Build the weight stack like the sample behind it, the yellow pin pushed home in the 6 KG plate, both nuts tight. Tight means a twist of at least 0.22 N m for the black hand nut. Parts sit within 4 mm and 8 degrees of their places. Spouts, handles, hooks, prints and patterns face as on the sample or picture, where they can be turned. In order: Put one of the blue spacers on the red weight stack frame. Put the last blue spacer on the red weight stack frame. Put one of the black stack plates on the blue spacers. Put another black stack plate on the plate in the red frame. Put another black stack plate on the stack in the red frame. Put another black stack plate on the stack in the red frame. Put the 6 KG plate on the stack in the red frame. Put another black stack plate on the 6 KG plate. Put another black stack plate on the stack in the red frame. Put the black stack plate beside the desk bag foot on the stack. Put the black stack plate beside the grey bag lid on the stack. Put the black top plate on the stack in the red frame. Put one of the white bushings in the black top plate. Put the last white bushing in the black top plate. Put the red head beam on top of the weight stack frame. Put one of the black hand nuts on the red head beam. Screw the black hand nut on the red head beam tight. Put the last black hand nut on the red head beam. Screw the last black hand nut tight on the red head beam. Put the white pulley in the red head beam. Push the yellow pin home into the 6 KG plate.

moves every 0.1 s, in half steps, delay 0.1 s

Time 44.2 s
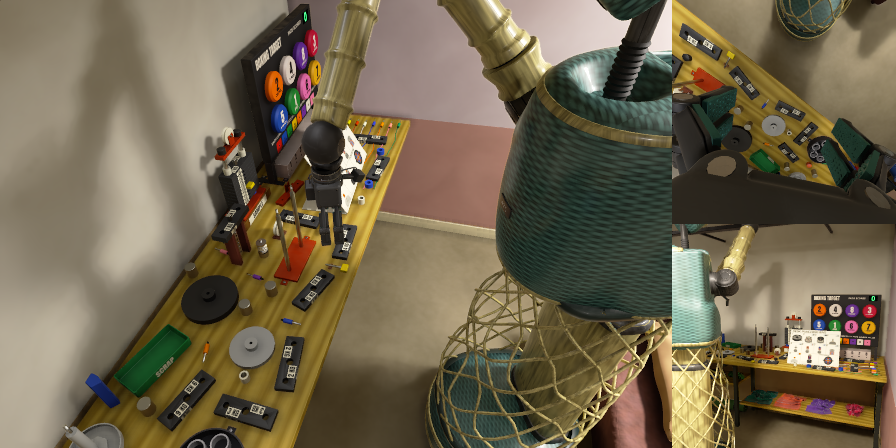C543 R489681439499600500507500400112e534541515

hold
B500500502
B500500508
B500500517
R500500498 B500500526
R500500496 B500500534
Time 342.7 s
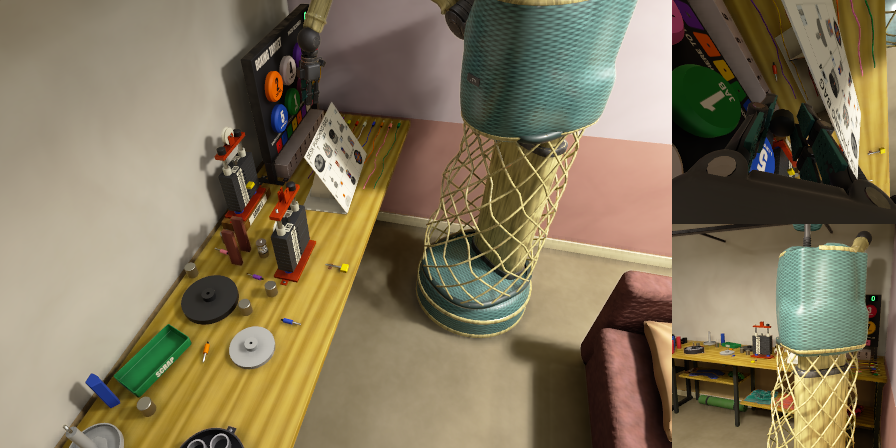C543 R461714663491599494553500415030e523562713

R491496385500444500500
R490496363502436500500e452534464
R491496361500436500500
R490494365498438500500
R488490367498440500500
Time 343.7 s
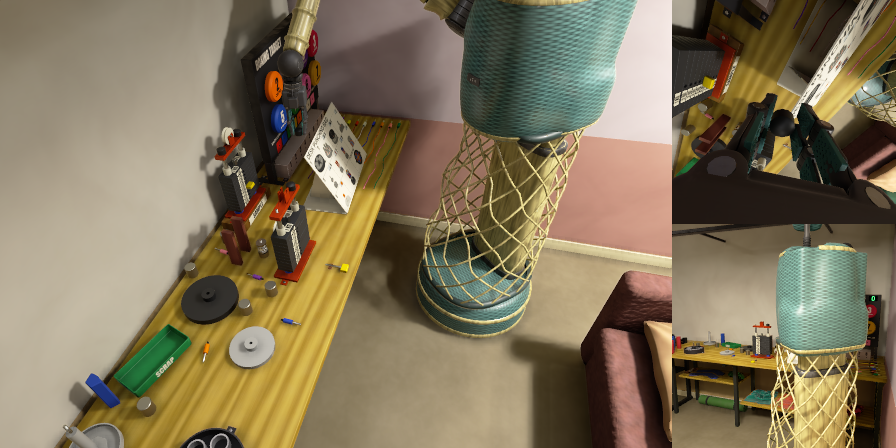C543 R454710598500600490600500502030e500577688

R480484365498446500500
R480484367498444500500
R480482367498444502500
R482482367498442502500e475546405
R482484367498438500500e477554403
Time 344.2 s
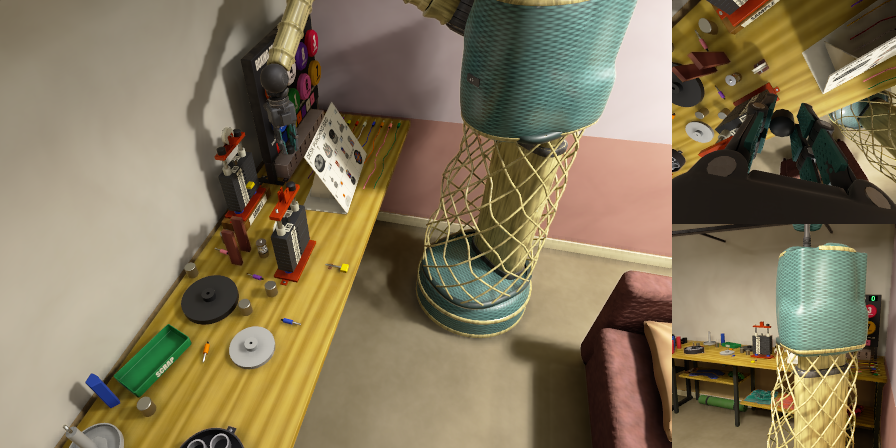C543 R448705562505600491586500551030e491588664

R480488369498434500500e483556397
R480490373498430502500e489556391
R486494383498428502500e495556396
R489498395500426502500e501556400
R490504407500426502500
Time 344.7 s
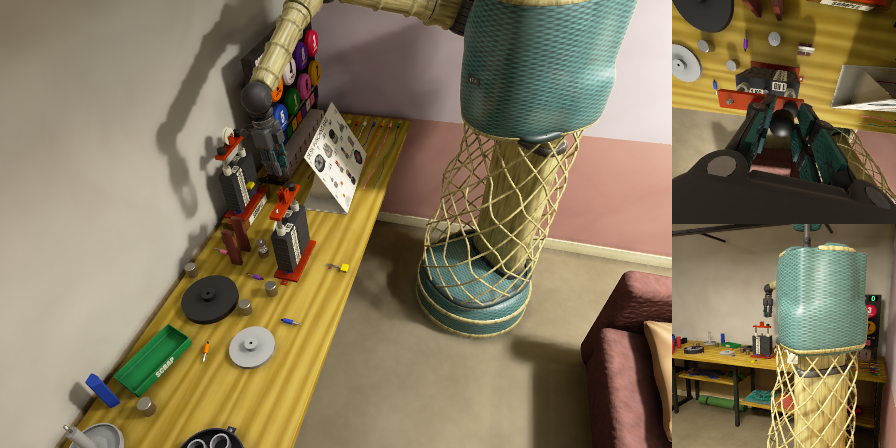C543 R443702529510599496538500592030e487603636

R492510418498426502500
R494516426498426502500
R495522434500426502500
R497536442500430502500
R498546452500436502500e515560439
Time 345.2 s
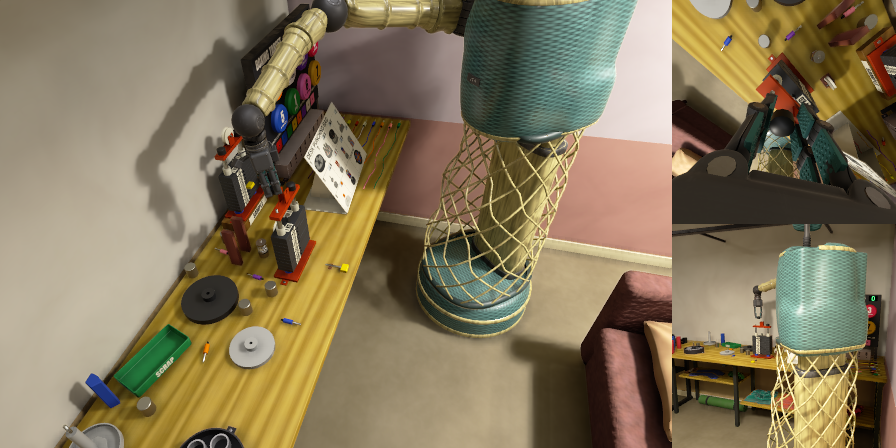C543 R440706509509600503471500596030e490617612

R499548472500456502500
R499542488500478500500
R500520498498492500500
R502506500
hold
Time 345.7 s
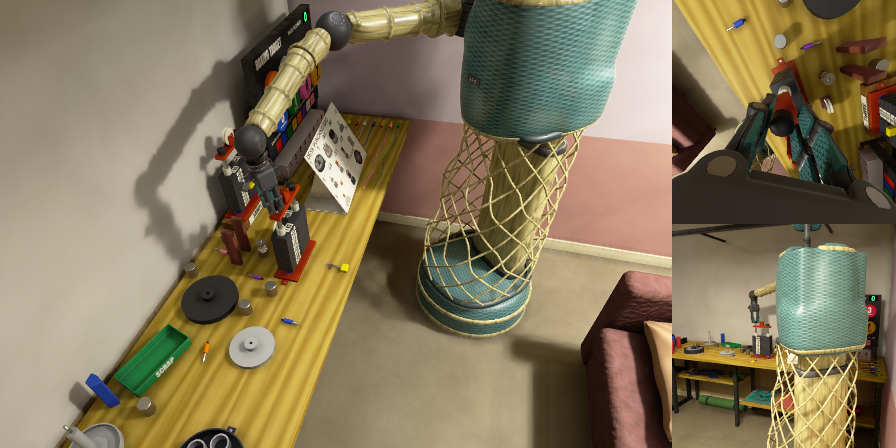C543 R440716503508600505445500584030e492628602

hold
R498506500502524500500
R496510502502546500500
R496510504500556500500
R498506506500556500500
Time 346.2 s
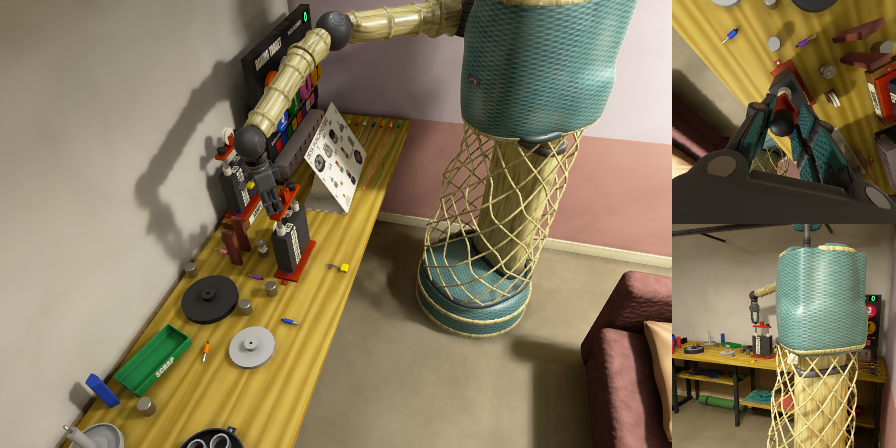C543 R440717503509600503465500594030e492628602

R500506506500556500500e493496514
R502506504500556500500
R502508504500554500500
R500508504500554500500
R502504504500556500500e495488512
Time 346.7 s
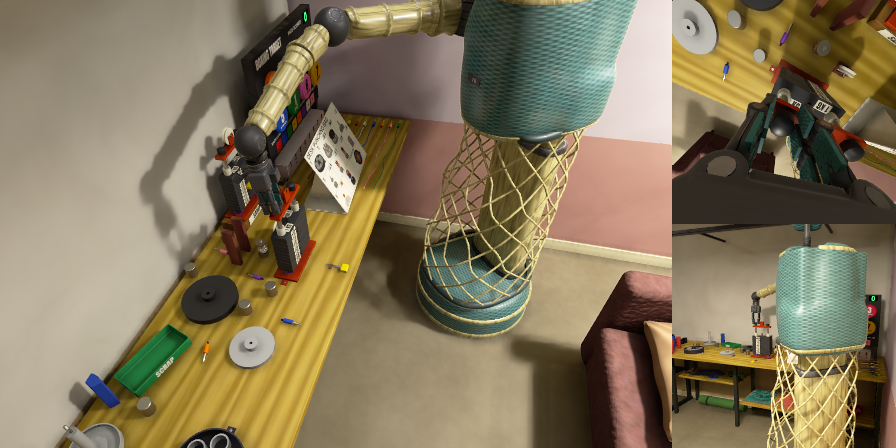C543 R439719505510600498516500599030e491626605

R502500504500556500500
R502500502500554500500
R502500502500552500500
R500500500500532500500e498494506
R500500500
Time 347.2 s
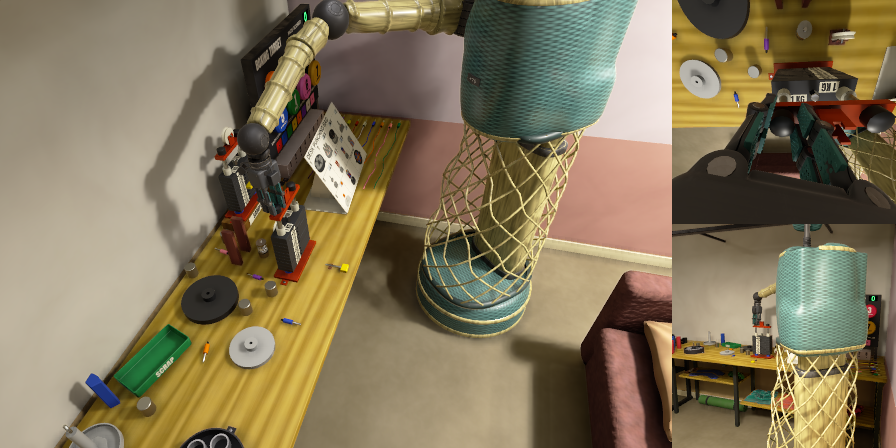C543 R440720506508599493561500579030e490621608

R500500500500502500500
hold
hold
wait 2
R500500498500500500510
hold
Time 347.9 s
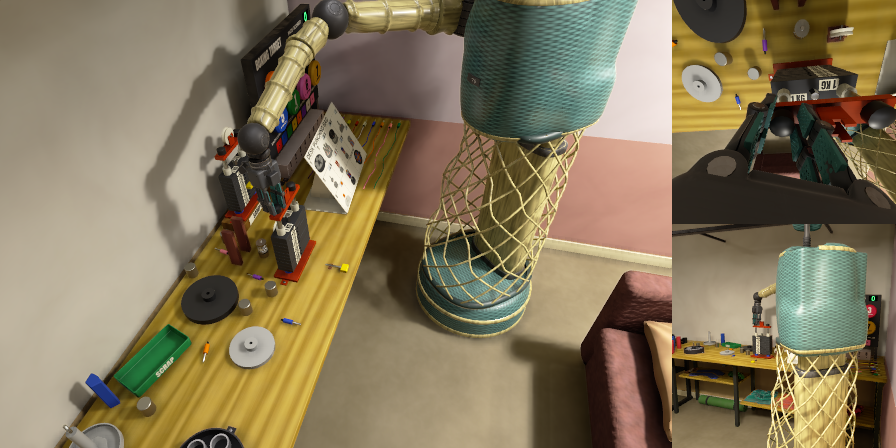C543 R440720506508599493563500578030e490621609

hold
hold
R502498498502500502500
R506500496506500506500
R508500494508500510500
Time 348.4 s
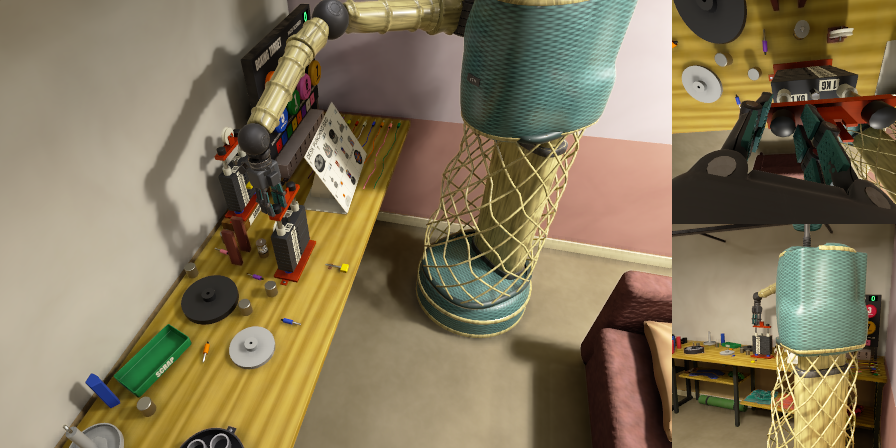C543 R440720506507600494563500578040e490621608

R508500492507500512500
R506500494508500510500
hold
hold
hold
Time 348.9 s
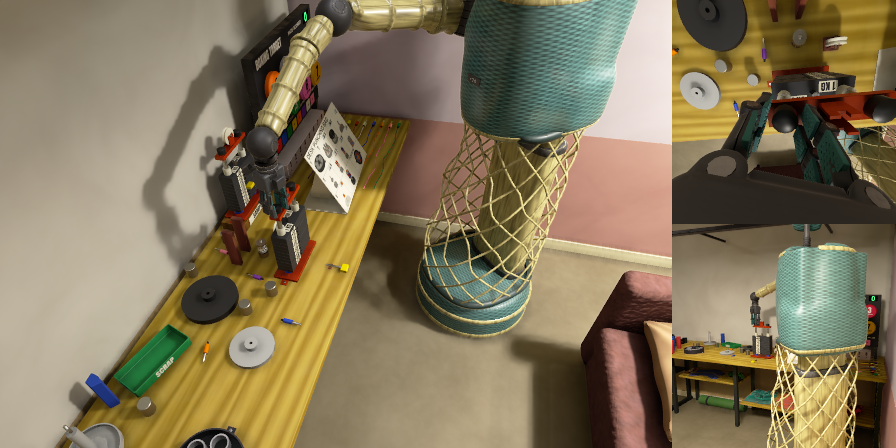C543 R442720504499600500563501578040e493618603

hold
R502500500
R504502498498494498500
R502502500498476498500
R500500502500454500500
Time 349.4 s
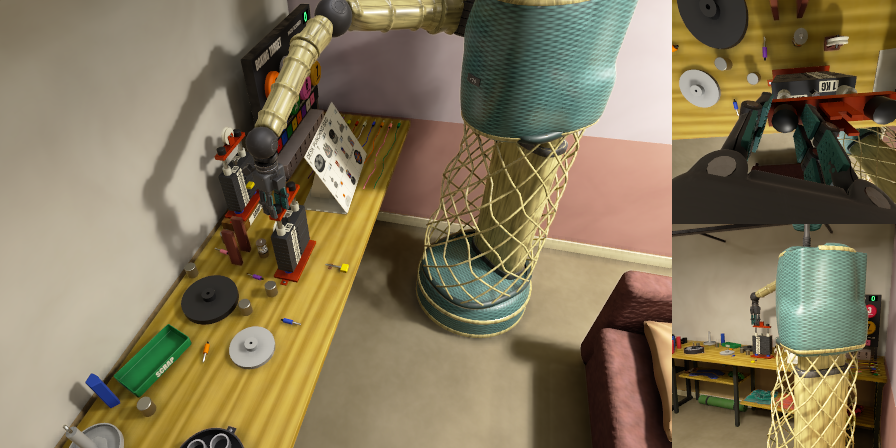C543 R442720504500600499560501580040e493618604

R500500500500426500500e493516512
R502500498500404500500
R500500500500396500500
R500498500500396500500e491520512
R500500500500396500500
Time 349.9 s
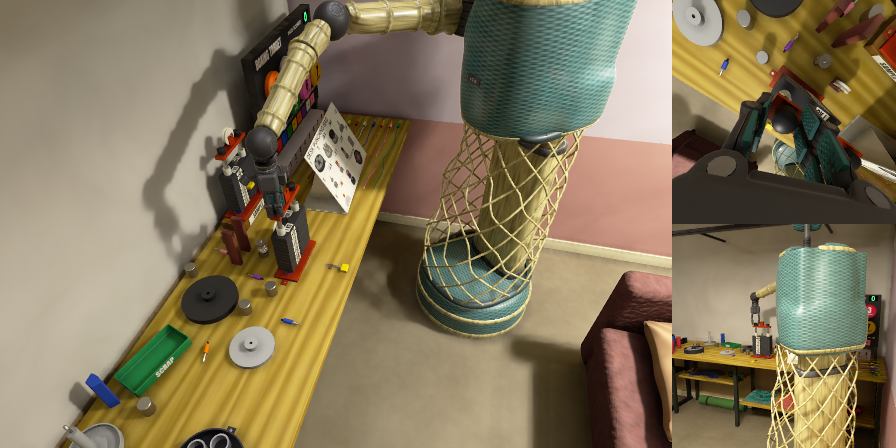C543 R442720504500600500486500599040e491622606

R500502500500394500500
R500500500500408500500e496514510
R502498500500430500460
R502500500500458500500
R502500498498484500500
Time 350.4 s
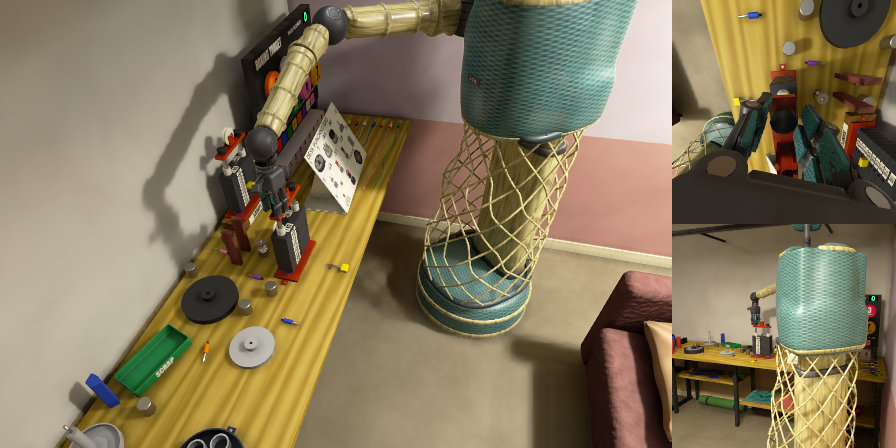C543 R442720504500600500419500558037e489626608

hold
R500500500500500500500
hold
hold
R502502500500524500500
R502502500500550500500e500500500
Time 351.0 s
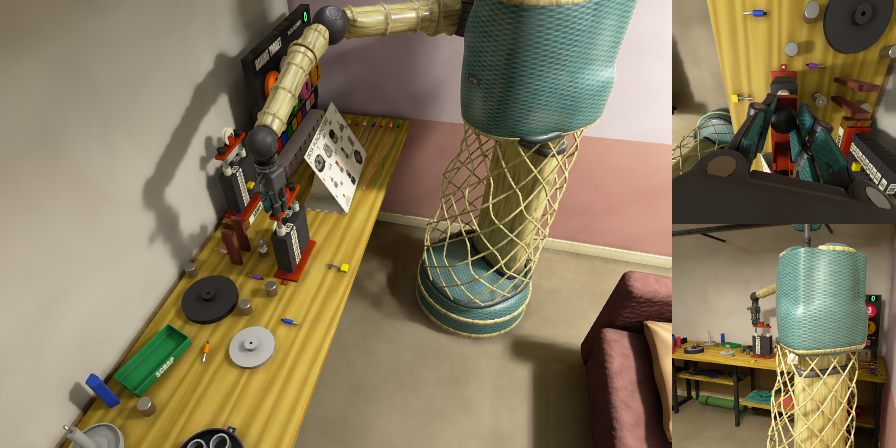C543 R442720504500600500418500557029e489626609

R502502498500576500500
R502502498500596500500e513470481
R502502498500606500500
R502502498500606500500
R502502498500606500500
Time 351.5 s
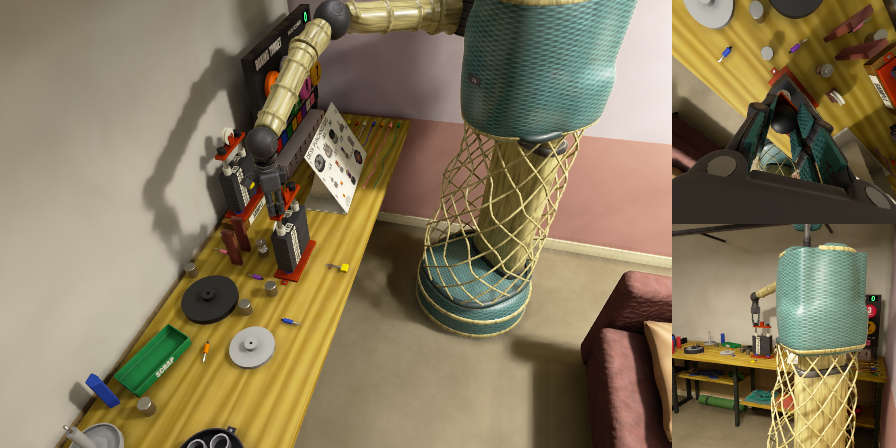C543 R442720505500600500485500599029e491621606

R502502498500606500500
R502502498500608500500
R502502498500606500500
R502502498500606500500e513480485
R500502498500606500500
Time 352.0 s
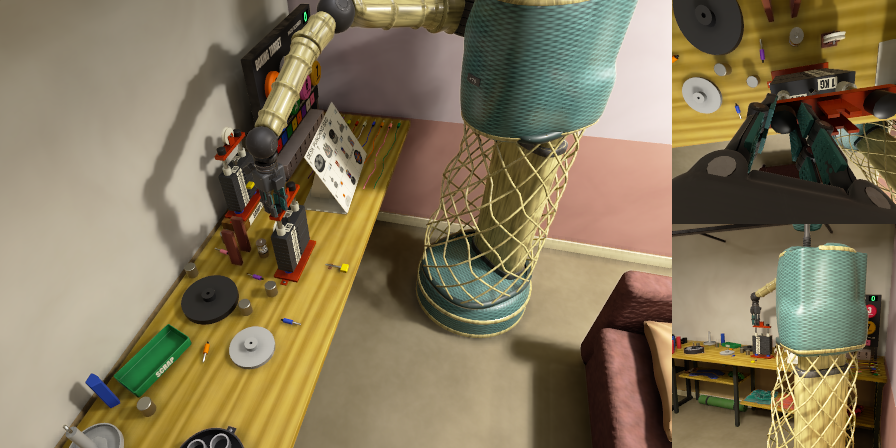C543 R442720505500600499575501567029e495614601

R500502498500608500500
R500502496500610500500e517482479
R500502496500612500500
R500502496500612500500
R500502496500612500500
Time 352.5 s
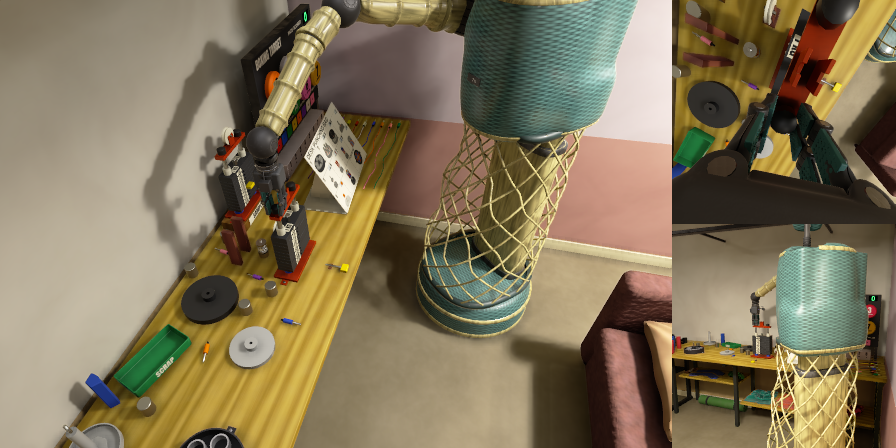C543 R442721505500600499596500471029e499609596

R500502496500612500500e521484475
R500502498500606500500
R498502498500598500500
R498502498500594500500e515494481
R500502498500600500500
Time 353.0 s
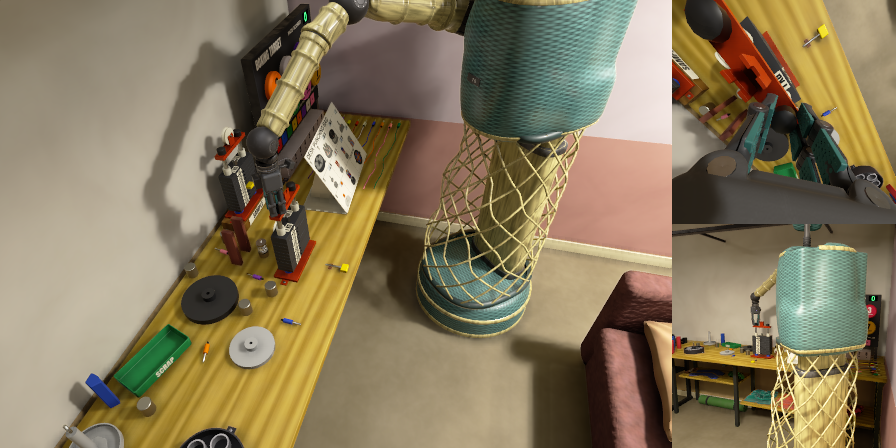C543 R442721505499600499529500404029e505604588

R500502498500608500500
R500502498500612500500e525492469
R500502498500612500500
R500502498500612500500
R500502500500612500500
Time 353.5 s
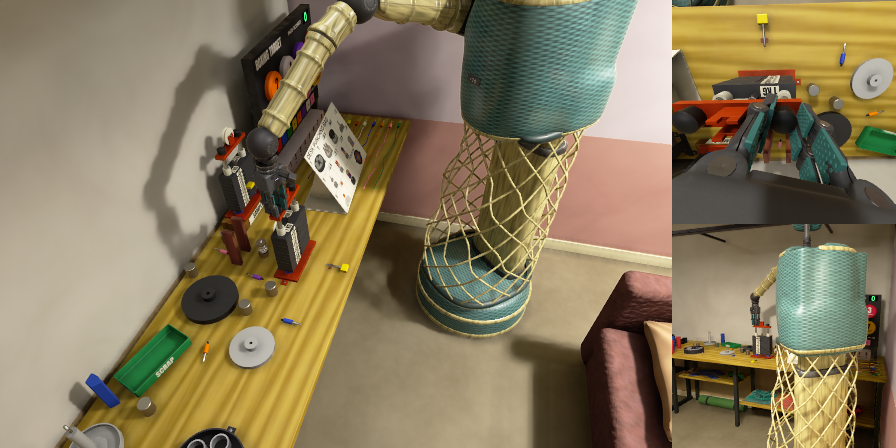C543 R442721505499600500434499425029e511602581

R500502498500612500500e525500469
R500502500500612500500
R500502500500610500500
R500502500500608500500
R500502498500590500500
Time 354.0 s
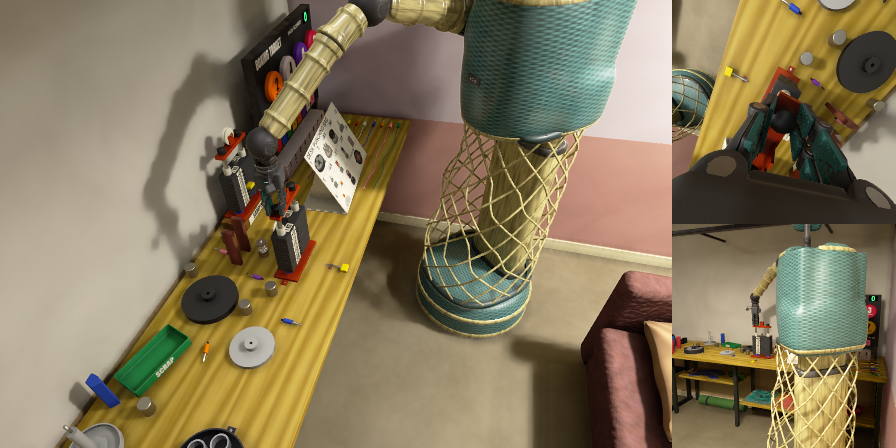C543 R442721505499600500402499519029e519601572

R502502498500564500500
R502502498500534500500
hold
hold
hold
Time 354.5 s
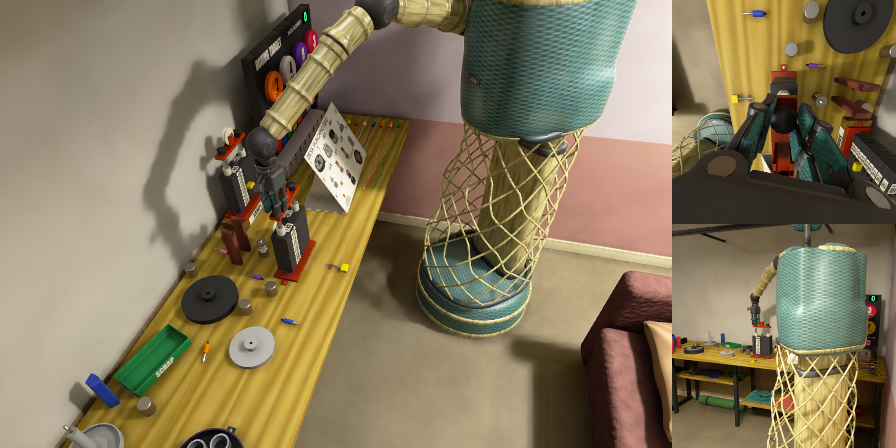C543 R442721505499600500417500556029e523602568

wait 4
R502502498500498500511
hold
hold
R500500500
R500500502500500500500
hold
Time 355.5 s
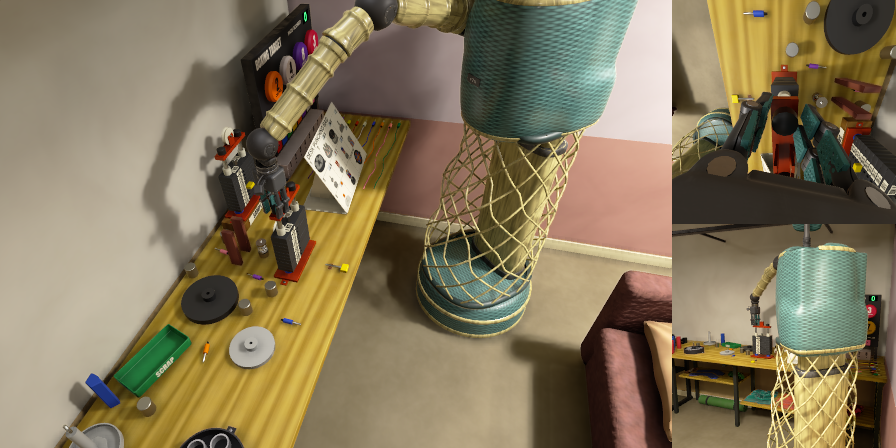C543 R442721504499600500417499555040e523602568

hold
hold
R500482500
R500464500500498500500
R500444500500490500500
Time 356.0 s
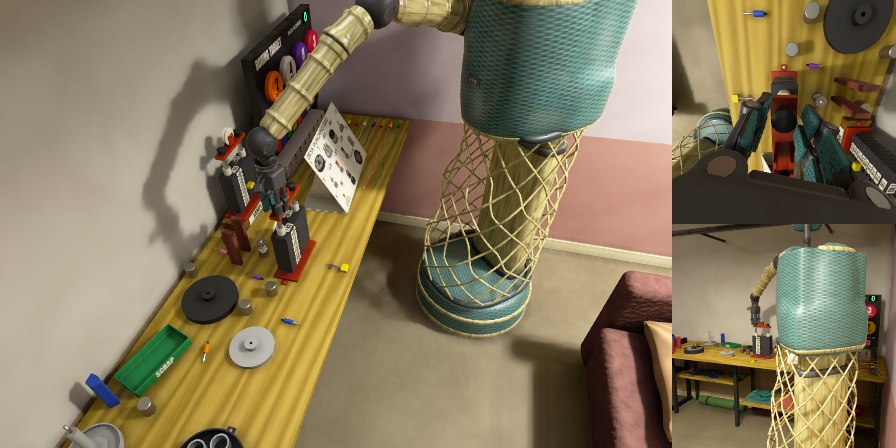C543 R442719505499600500417499555040e523601568

R502440500500482500500e499464518
R500460500500466500500e491474522
R498490500500452498500
R498504500500440498500
R500504500500434500503
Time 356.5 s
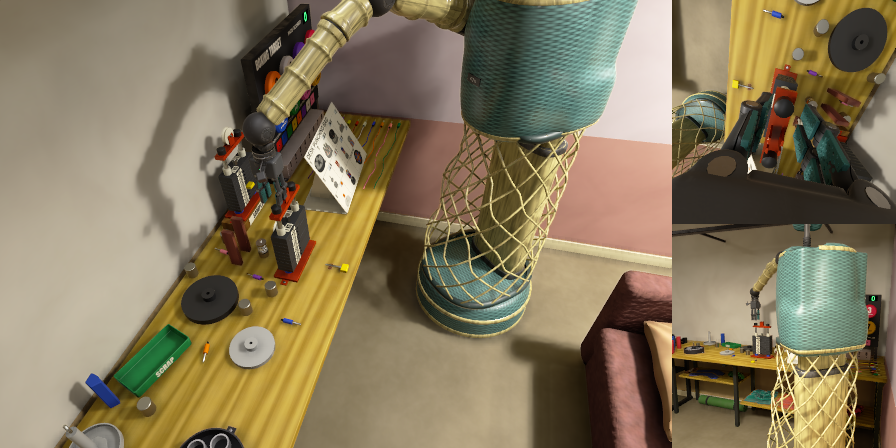C543 R442710505500600500404500528040e523594572

R502502500500434500500
R502504502500440500500
R500516502500460500500
R500524500500482500500
R500518498500494500500
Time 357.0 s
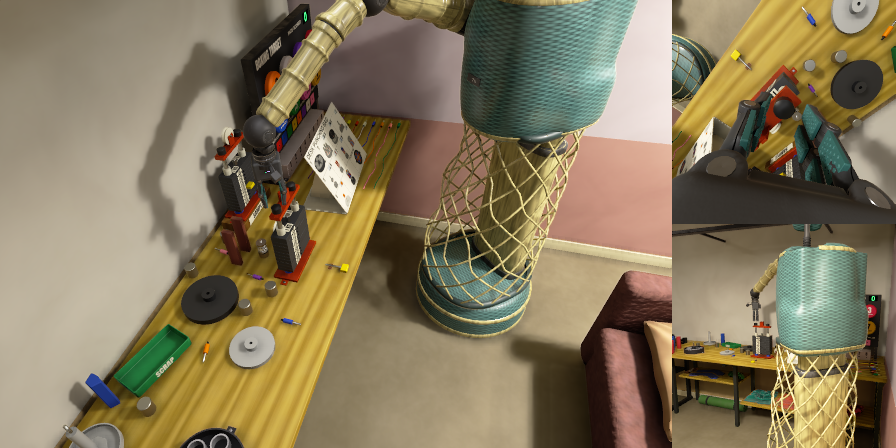C543 R442712505499600500402500479043e518595576

hold
R502500500
hold
hold
hold
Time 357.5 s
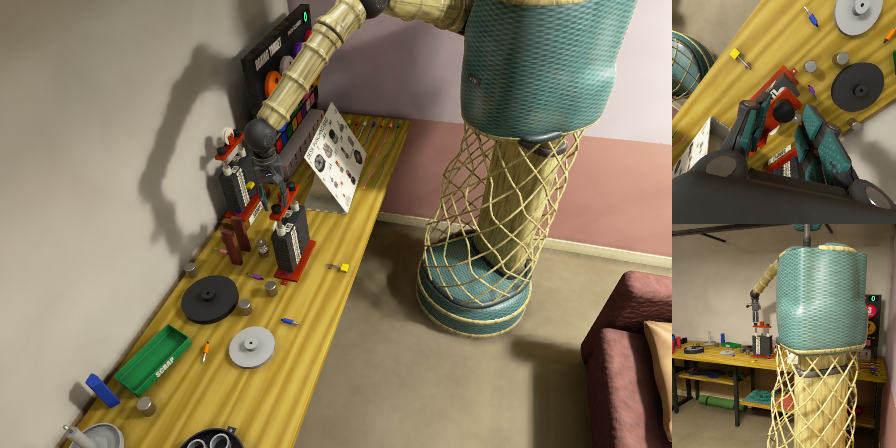C543 R442714505499600500403499478043e518597576

hold
hold
R500500500
hold
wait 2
R502512500
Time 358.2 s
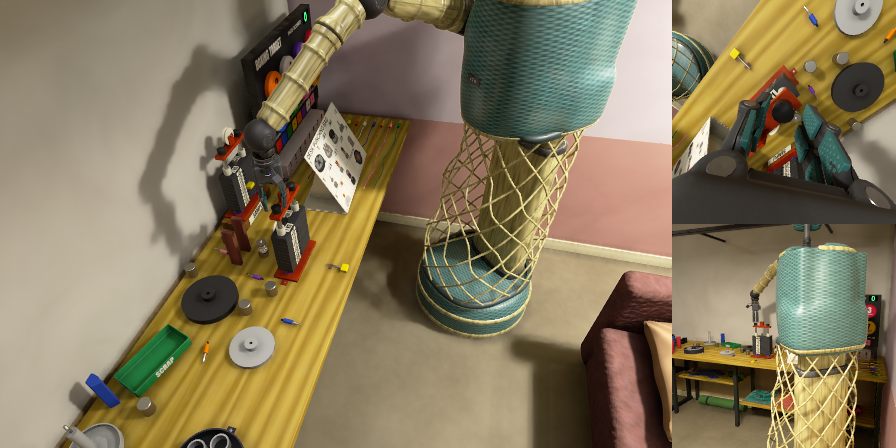C543 R442714505499600500402499478043e518597576

R502524500
R500530500
R500528500498498500500
R502518500
hold
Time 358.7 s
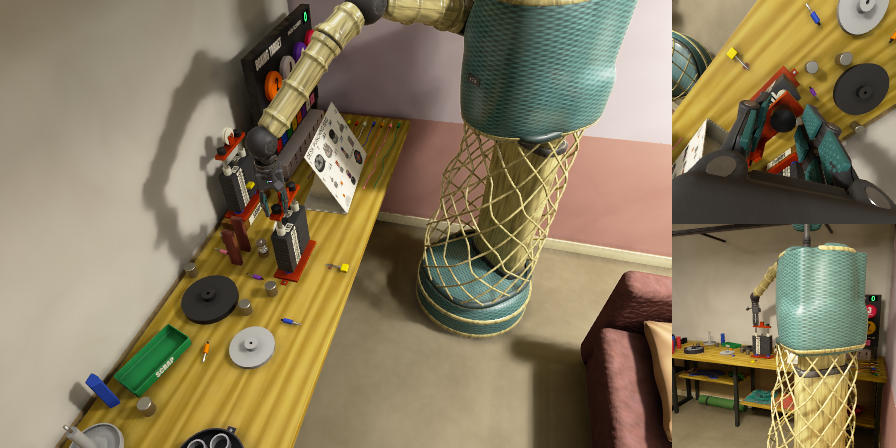C543 R442721505500600499403500477043e517600575

R500498500
hold
R500500500500502500497
hold
R500500500500498500500
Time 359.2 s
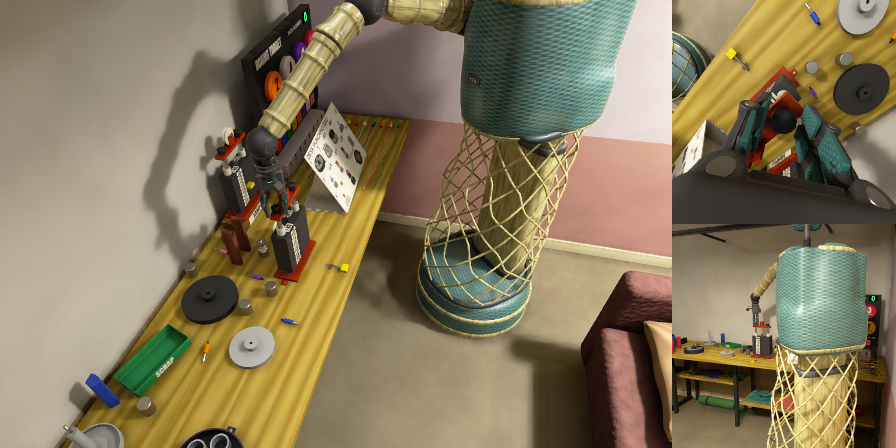C543 R442721505500600499402499478040e517601575

R502500500500478500500
R502500500500452500500
R500500500500422500500e477504527
R498500502500400500500
R498500502500392500500
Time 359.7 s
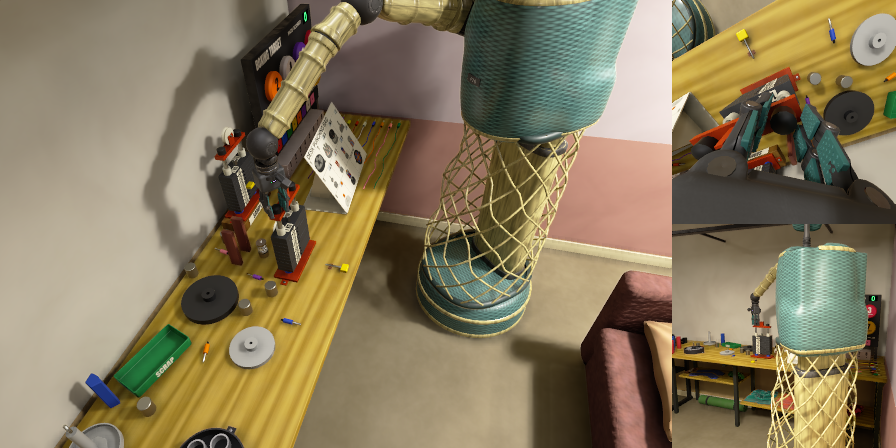C543 R442721504500600499421499438040e514601578

R500498500500390500500
R502500498500390500500e470512533
R502500498500388500500
R500500502500388500500
R500500500500388500500e473518531
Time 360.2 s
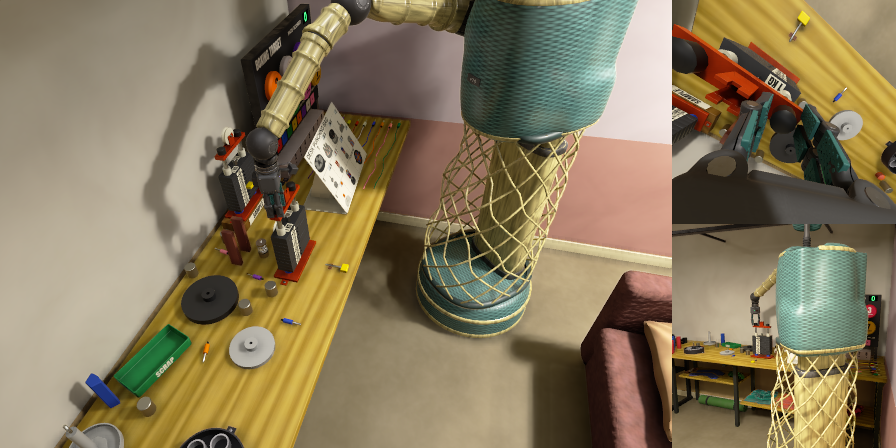C543 R442721504500600500513500401040e506604586

R500500500500390500500
R502500500500390500500
R502500500498388500500
R500500500500388500500e477522529
R500500500500390500500
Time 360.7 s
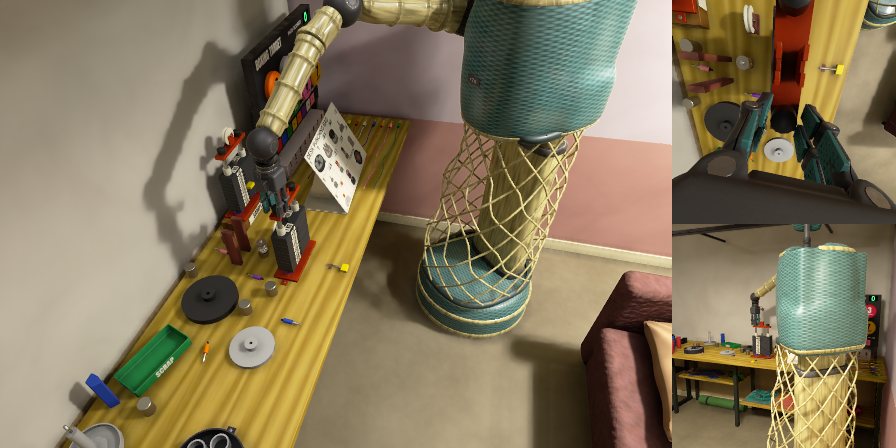C543 R442721505499600499592500461040e500608594

R500500500500390500500
R500498498500390500500
R502500500500390500500e481524523
R502500500500392500500
R500500502500392500500
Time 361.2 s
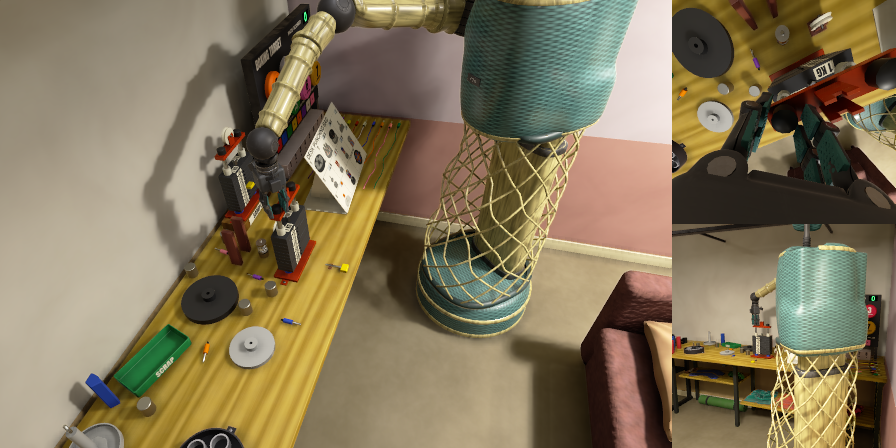C543 R442721504499600499581501559040e495614600

R500500500500392500500
R502500498500394500500e487524515
R502498498500394500500
R500500502500396500500
R500502502500394500500e489522512
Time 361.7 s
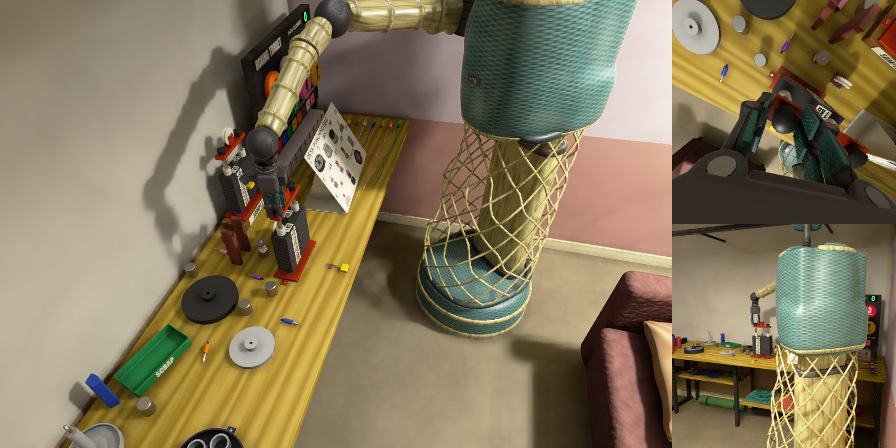C543 R442721504499600499494501600040e492619605

R500500500500394500500
R500500498500408500500
R500500500500428500460e494516510
R502500500500454500500
hold
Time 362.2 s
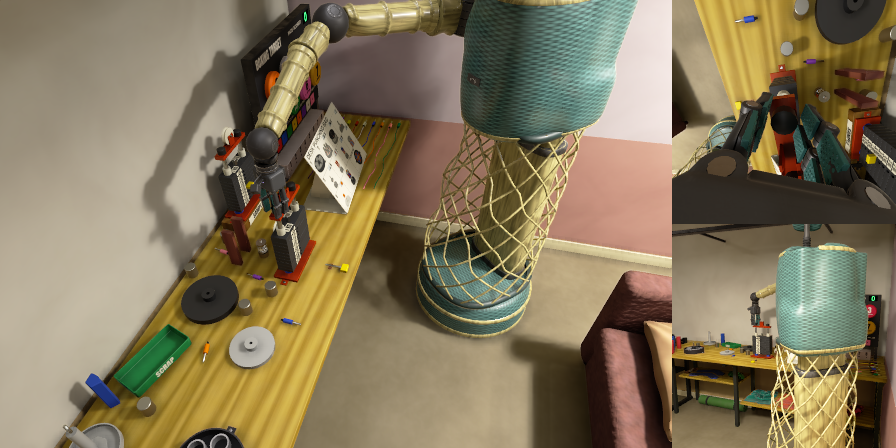C543 R442721504499600499423500564035e490624608

R500498500500496500500
hold
hold
hold
R500498500500504500500
R500500500500524500500
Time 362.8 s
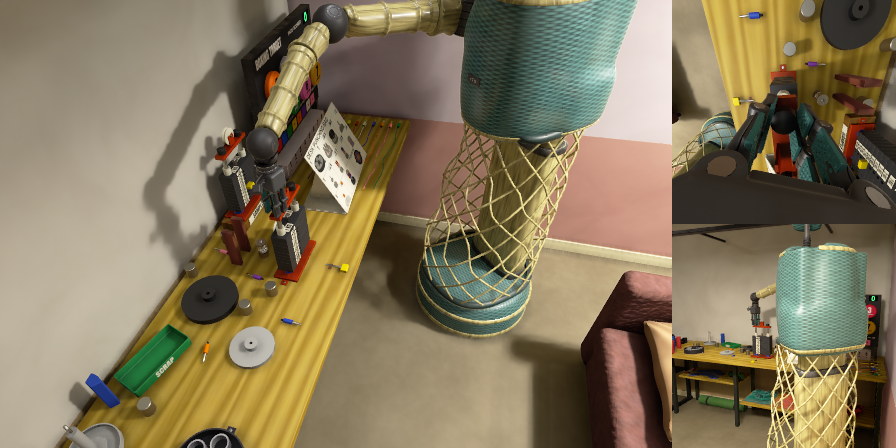C543 R442721504499600499420500560028e490625608

R500500500500548500500
R500500500500574500500
R500500500500594500500e504490494
R500500500500604500500
R500500500500606500500
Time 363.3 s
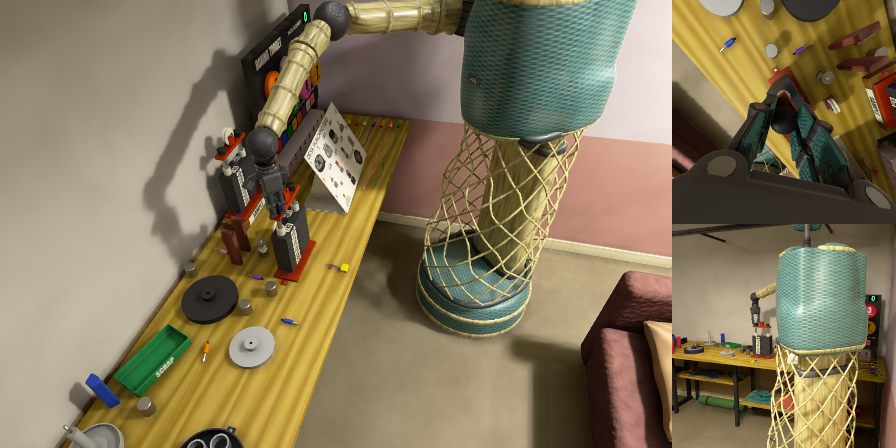C543 R442721505500600499470500595028e491622606

R500500500500606500500
R500500498500604500500e509484488
R500500498500606500500
R500500498500608500500
R500500498500610500500
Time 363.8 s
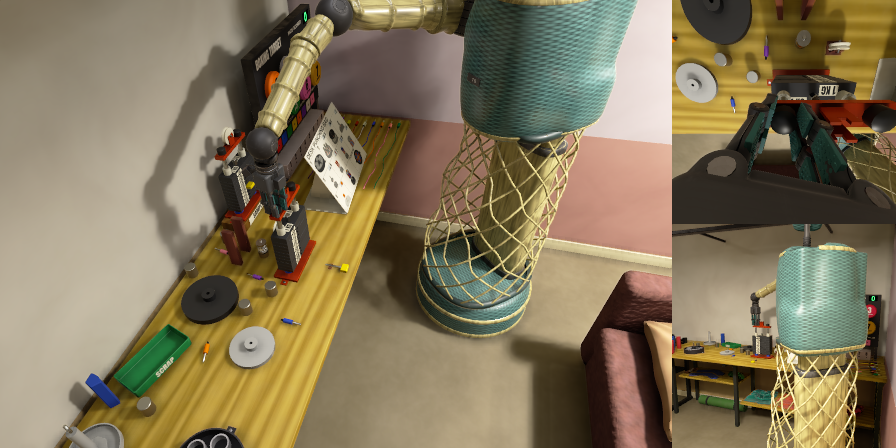C543 R442721505500600499564501577028e493617603

R500500498500610500500e513482485
R500500498500610500500
R500500498500610500500
R500500498500610500500
R500500498500612500500e517482477
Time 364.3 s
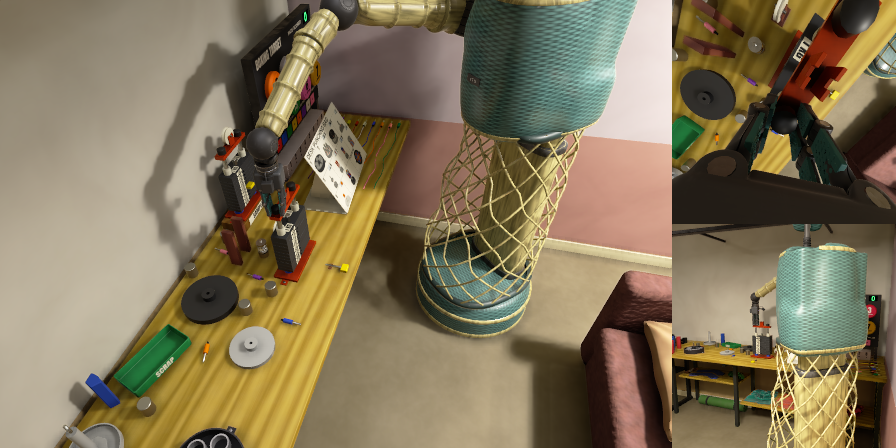C543 R442721505500600499599500485028e497611597

R500500498500610500500
R500500498500610500500
R500500498500610500500
R500500498500610500500e521486473
R500500498500610500500
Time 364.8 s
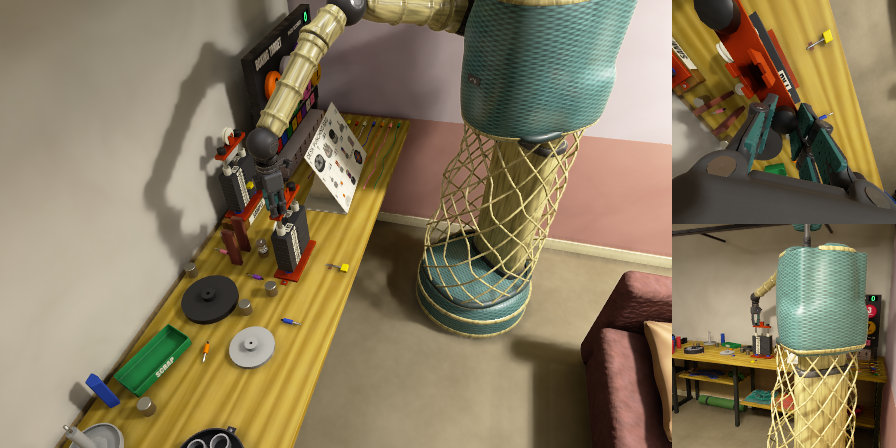C543 R442721505499600499538500407028e503606590

R500500500500612500500
R500500498500610500500
R500500498500610500500e523492471
R500500500500610500500
R500500500500610500500
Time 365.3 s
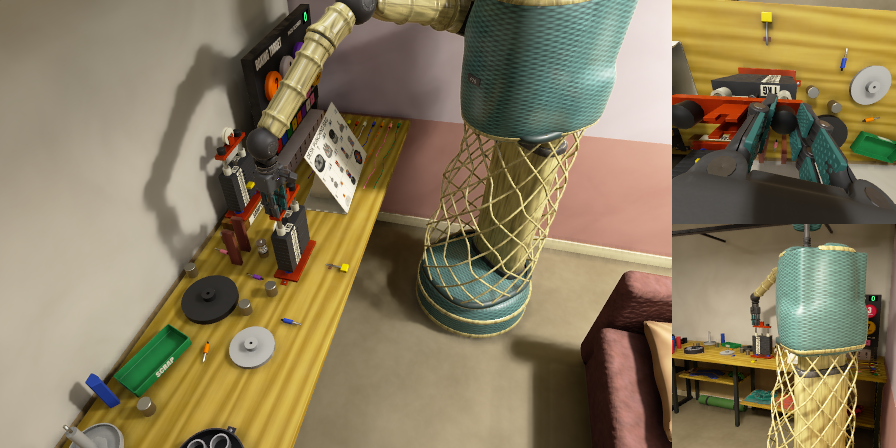C543 R442721505499600499440499420028e510602582

R500500500500610500500
R500500500500610500500
R500500500500610500500e527500469
R500500500500610500500
R500500500500594500500
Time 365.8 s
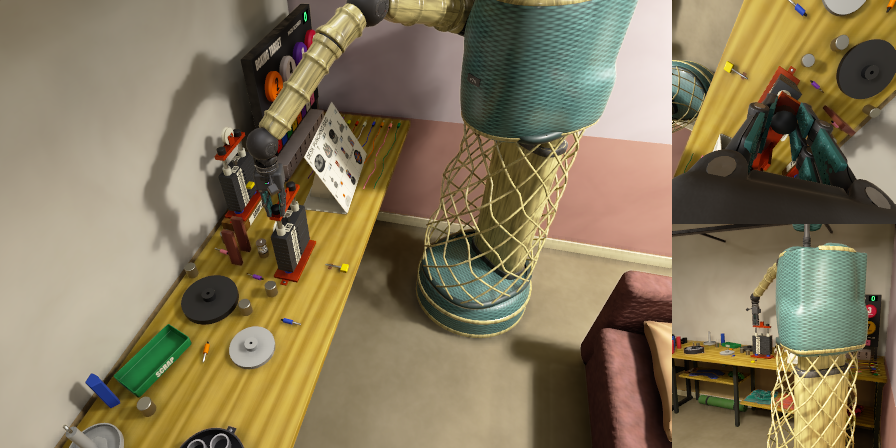C543 R442721505499600500401499511028e518601573

R500500500500572500500
R500500500500542500500
R500500500500516500500
hold
hold
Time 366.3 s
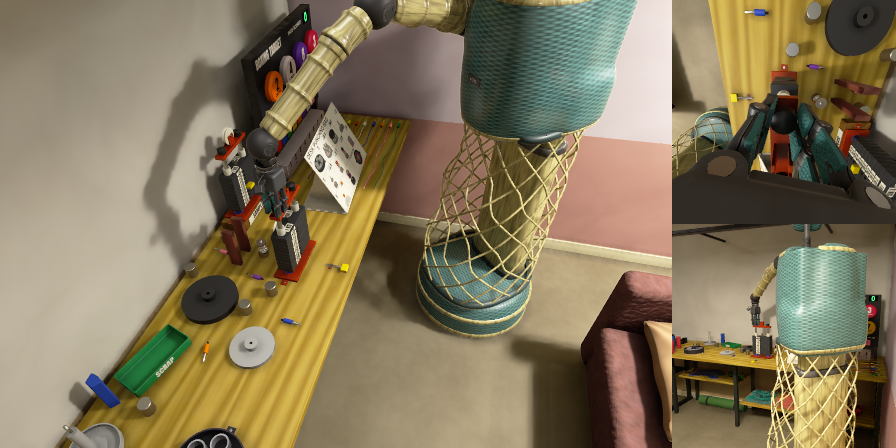C543 R442721505499600500416500554028e522602569

R500500500500500500512
hold
R500498500
hold
R502498500500492500500
